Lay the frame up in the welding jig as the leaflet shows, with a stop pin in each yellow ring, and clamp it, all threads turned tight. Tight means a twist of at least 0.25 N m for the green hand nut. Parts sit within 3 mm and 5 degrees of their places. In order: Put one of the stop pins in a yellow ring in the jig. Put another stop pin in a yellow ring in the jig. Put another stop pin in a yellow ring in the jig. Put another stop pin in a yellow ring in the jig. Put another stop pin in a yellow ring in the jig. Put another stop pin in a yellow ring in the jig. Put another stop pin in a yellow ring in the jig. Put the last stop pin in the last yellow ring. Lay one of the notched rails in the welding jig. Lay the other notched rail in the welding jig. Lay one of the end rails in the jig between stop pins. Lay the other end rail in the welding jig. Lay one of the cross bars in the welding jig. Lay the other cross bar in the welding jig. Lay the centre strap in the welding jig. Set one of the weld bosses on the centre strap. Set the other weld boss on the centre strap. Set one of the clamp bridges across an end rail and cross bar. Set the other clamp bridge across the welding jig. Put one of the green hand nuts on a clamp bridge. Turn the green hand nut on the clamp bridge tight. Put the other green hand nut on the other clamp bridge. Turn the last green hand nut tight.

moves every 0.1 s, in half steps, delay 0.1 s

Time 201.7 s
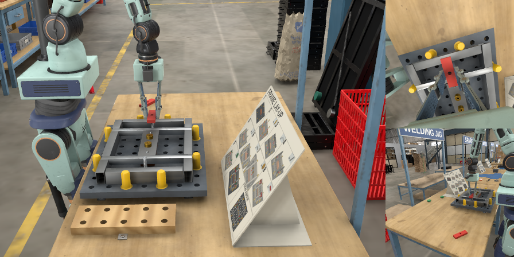C525 R462644596500600500600500500028e428493612

R500510500
R499510502
R500510500
R500510500
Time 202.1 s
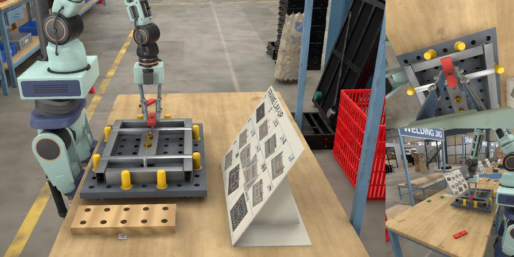C525 R462646596500600500600500500028e431495611

R500510500
R500510500
R500508500
R500506500500498500500
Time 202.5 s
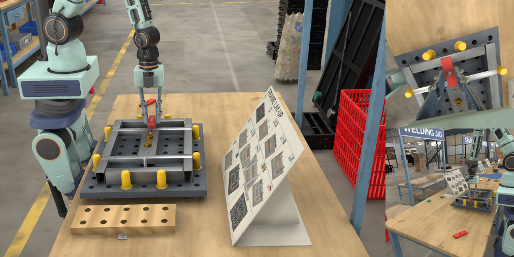C525 R462649596500600500600500500028e433496610

R500504500
hold
hold
R500498500
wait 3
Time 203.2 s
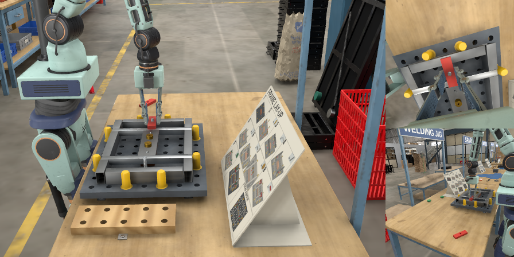C525 R462649596500600500600500501028e434497609

R500500500500500500513
hold
R500500500
hold
R500498500
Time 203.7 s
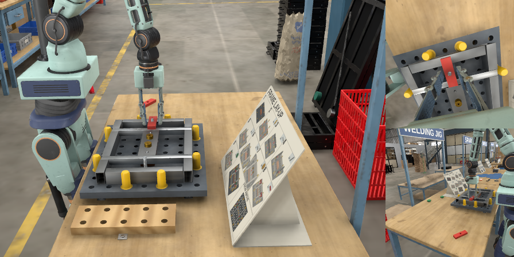C525 R462649596500600500600500501041e434497609

R500486500
R498476510500502500507
R494470540500508500500
R491472572500512500500
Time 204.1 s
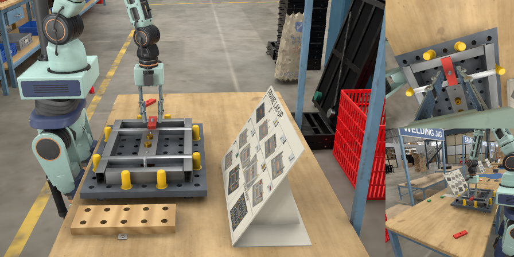C525 R462646598500600500600500499046e429494613

R486478600500516500500
R482486617500520500500
R483494622502520501500
R482496624502520501500
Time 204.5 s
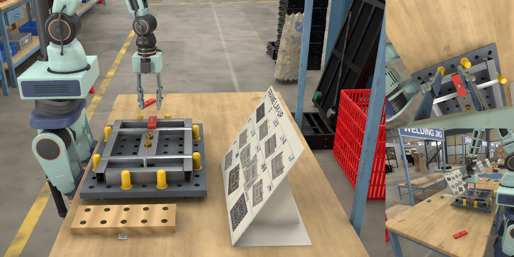C525 R459641620501600499599499486048e423490627

R483498622502520501500
R484498625502520501500
R485502623502520501500e483506566
R482504624503520499500e484510569
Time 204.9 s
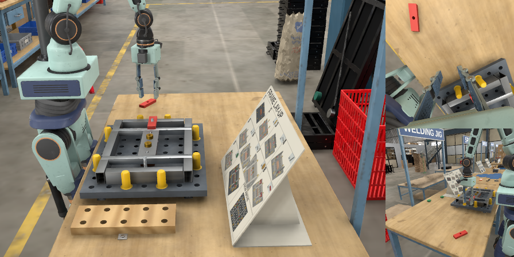C525 R455641647500600499596499472048e419491642

R482510624503520499500e486514569
R484516621502520501500
R484526621502520501500
R485538616503518499500
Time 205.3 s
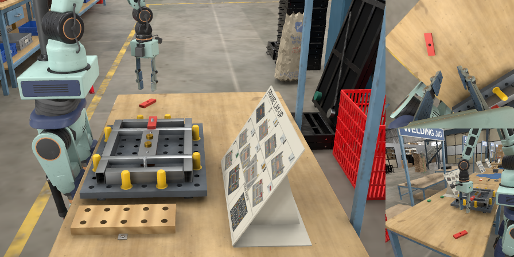C525 R451644674500600499590499457048e416496659

R485558599503516499500
R491570576502514501500
R495570545
R499558519503502499500
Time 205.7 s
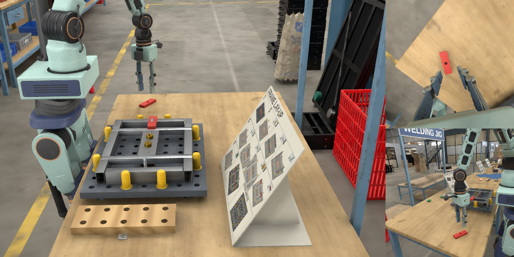C525 R448657693500600498585499447048e420507675

R499536504
R500516500
R501506498
R501502498
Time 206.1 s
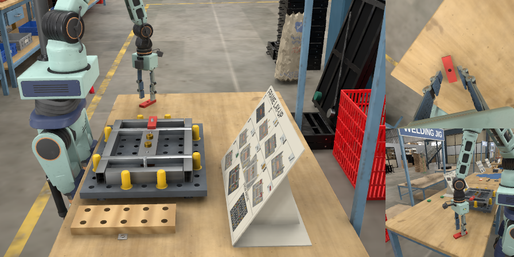C525 R448663694500600499585499447048e423511677

hold
hold
hold
R500506500
R500514500
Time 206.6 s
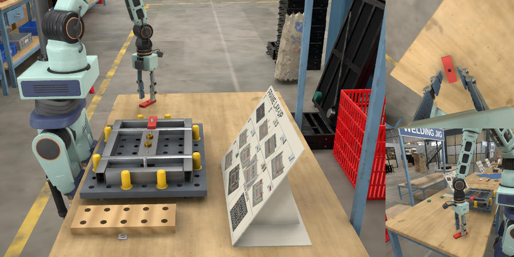C525 R448664694501600500585499447048e423511677

R500522500
R499524502
R500518500
R502510501500500500468
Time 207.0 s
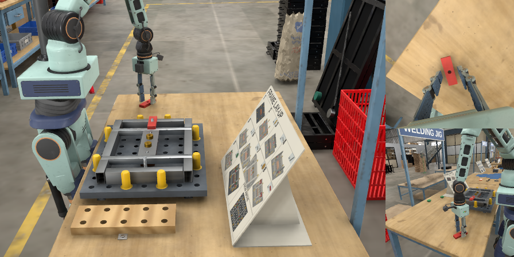C525 R448668694500600500585499447048e426515679

hold
hold
hold
hold
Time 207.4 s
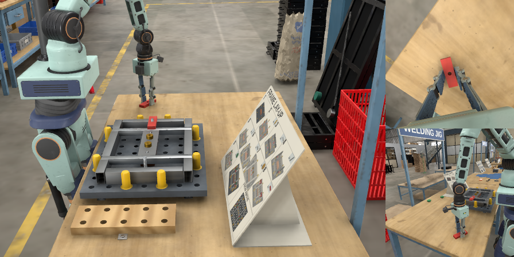C525 R448669694500600500585499447028e426515679

hold
R498498499
R498488499
R500472500
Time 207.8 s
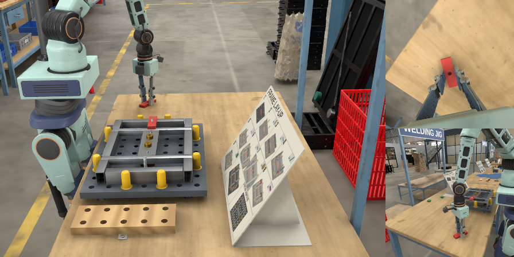C525 R448669694500600500585500447028e426514679

R503444495
R506418487
R510404465500498500500
R519402445500494500500e456434426
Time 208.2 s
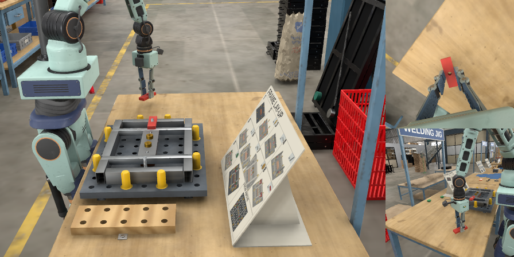C525 R449655692501600500585500447028e418503669

R525416422500492500500
R531434407499490502500
R534454395499490502500
R537470387498490499500
